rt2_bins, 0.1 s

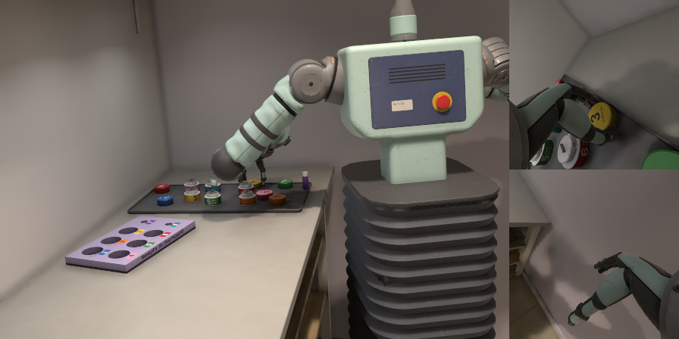R 379 -137 163, -1 0 -100, 100 0 -1, 81, tips 13 -10 103, 18 89 104, 3 90 105. L 396 385 23, 1 0 -100, -54 -84 -1, 54, tips 13 -5 105, 20 -72 105, 6 -72 105. Base. Camera -1452 465 544, 97 -5 -25, -7 -99 -8

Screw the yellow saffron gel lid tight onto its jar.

0 128 128 128 128 128 128 0 128 128 128 128 128 128 128 128 128 128 128 128 128 128 128 110 128 127 128 128 129 128 128 129 128 128 128 128
